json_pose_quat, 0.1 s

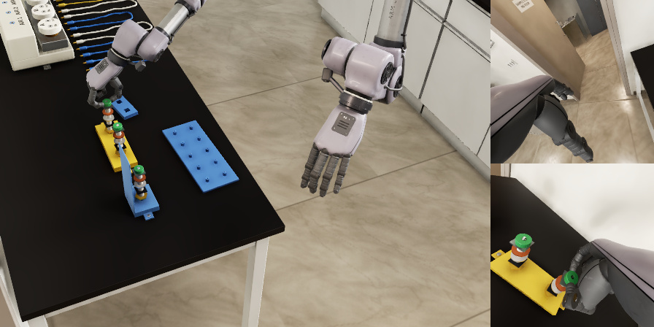R 353 -454 126, -1 1 -100, 90 -44 -1, 11, tips 15 27 108, 22 61 110, 5 46 62, -12 43 56, -28 41 50. L 494 296 420, 0 0 -100, -100 0 0, 96, tips 15 12 123, 26 -105 124, 5 -106 125, -16 -106 122, -40 -102 103. Base. Camera 1338 602 1285, -62 -36 -70, -55 84 5
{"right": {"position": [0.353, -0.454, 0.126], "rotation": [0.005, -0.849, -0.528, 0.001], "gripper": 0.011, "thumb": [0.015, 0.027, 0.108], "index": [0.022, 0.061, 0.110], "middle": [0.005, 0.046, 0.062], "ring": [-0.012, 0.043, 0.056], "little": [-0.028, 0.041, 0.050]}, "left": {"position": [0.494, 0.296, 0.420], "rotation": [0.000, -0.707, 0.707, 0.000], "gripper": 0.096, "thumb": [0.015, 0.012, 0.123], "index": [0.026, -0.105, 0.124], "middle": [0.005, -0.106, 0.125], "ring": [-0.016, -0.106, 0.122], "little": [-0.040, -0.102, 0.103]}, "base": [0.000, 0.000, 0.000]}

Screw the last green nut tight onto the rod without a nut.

{"right": {"position": [0.353, -0.454, 0.125], "rotation": [0.002, -0.946, -0.324, 0.002], "gripper": 0.000, "thumb": [0.017, 0.033, 0.106], "index": [0.022, 0.054, 0.106], "ring": [-0.012, 0.042, 0.057]}}
